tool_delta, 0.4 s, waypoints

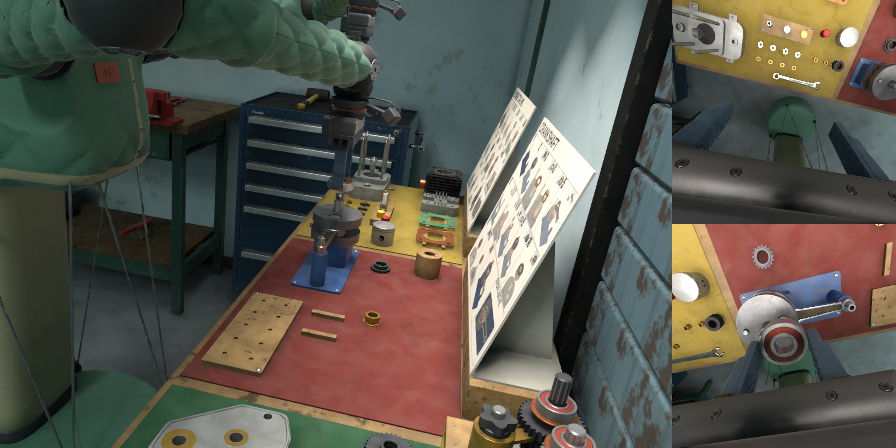R 41 291 1049, 0 100 0, -21 0 -98, 52. L 59 113 1376, 0 100 0, -20 0 -98, 110. Base. Camera 475, 4 35 94, 99 -11 0

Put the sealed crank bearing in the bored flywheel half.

R496471511501500500494 L500500500 B500500500
